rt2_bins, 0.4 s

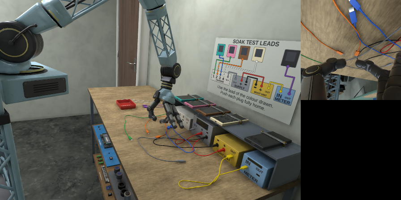R 564 -261 72, -34 -7 -94, 2 -100 6, 24, tips 0 -25 158, 30 125 157, 0 22 160, -30 122 160. Base. Camera -140 -821 489, 71 63 -32, 68 -73 7

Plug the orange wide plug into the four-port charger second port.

0 126 103 120 130 128 80 215 128 128 128 128 128 128 128 128 128 128 128 128 128 128 128
